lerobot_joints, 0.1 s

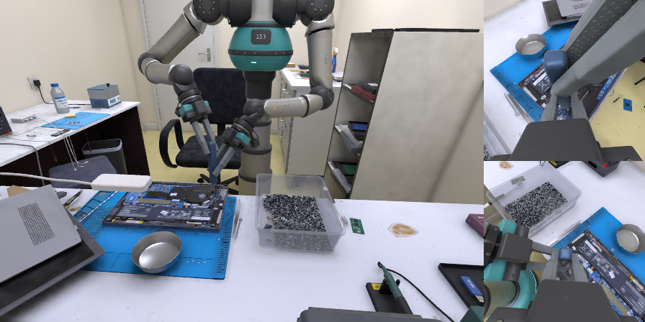R joints 4 53 -31 124 46 -57 0, 354 -133 176, 40 41 -82, 70 -71 -1, 19. L joints 14 13 -61 98 3 -49 22, 355 -127 105, 51 -51 -70, -71 -71 0, 19. Torso joints 364. Camera 992 -1 472, -89 -6 -46, -7 100 1
{"right_j1.pos": 3.6, "right_j2.pos": 52.7, "right_j3.pos": -30.9, "right_j4.pos": 124.1, "right_j5.pos": 46.0, "right_j6.pos": -57.5, "right_j7.pos": 0.0, "right_grip.pos": 24, "left_j1.pos": 14.0, "left_j2.pos": 13.3, "left_j3.pos": -61.5, "left_j4.pos": 97.7, "left_j5.pos": 3.0, "left_j6.pos": -49.0, "left_j7.pos": 22.0, "left_grip.pos": 24, "t1.pos": 363.9}

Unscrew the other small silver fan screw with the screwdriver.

{"right_j1.pos": 3.6, "right_j2.pos": 52.6, "right_j3.pos": -31.1, "right_j4.pos": 123.7, "right_j5.pos": 46.0, "right_j6.pos": -57.5, "right_j7.pos": -0.2, "right_grip.pos": 2, "left_j1.pos": 14.0, "left_j2.pos": 13.2, "left_j3.pos": -61.5, "left_j4.pos": 97.0, "left_j5.pos": 3.1, "left_j6.pos": -48.6, "left_j7.pos": 22.0, "left_grip.pos": 0, "t1.pos": 363.7}
